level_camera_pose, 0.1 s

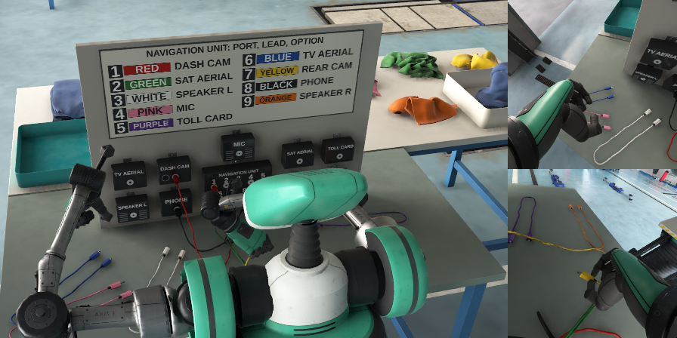R 49 1218 1359, 17 92 35, 87 2 -49, 2, tips 18 34 106, 18 57 108, 6 45 63, -11 43 56, -22 42 51. L -356 1026 1238, 37 91 21, 88 -26 -40, 12, tips 17 -28 107, 17 -66 108, 6 -44 75, -10 -40 66, -22 -39 59. Base. Camera 1272, 2 57 82, 100 -3 0
R512804590517592535587502451002t500500500i500500500m500500500r500500500l500500500 L411756560537591521588474460012t500500500i500500500m500500500r500500500l500500500 B500500500

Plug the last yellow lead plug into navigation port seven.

R511800592503591540591514460000t500510495i502490494 L411756559537591521588474460012i499499500l500499500
